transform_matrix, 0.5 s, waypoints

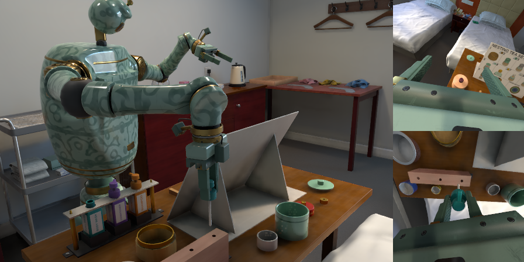R 574 -467 201, 1 0 -100, 23 97 0, 31. L 458 350 430, 88 -26 -40, -28 -96 0, 110. Base. Camera 739 -1148 534, -26 93 -27, 97 26 -4
right matrix: -0.973 0.231 0.012 0.574 0.231 0.973 -0.002 -0.467 -0.012 0.001 -1.000 0.201; gripper: 0.031
left matrix: 0.387 -0.281 0.878 0.458 -0.117 -0.960 -0.256 0.350 0.915 -0.004 -0.404 0.430; gripper: 0.110
base: 0.000 0.000 0.000

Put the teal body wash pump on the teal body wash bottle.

right matrix: -0.973 0.232 0.009 0.511 0.232 0.973 0.001 -0.599 -0.009 0.003 -1.000 0.245; gripper: 0.026
left matrix: 0.387 -0.281 0.878 0.458 -0.118 -0.960 -0.256 0.350 0.915 -0.005 -0.404 0.430
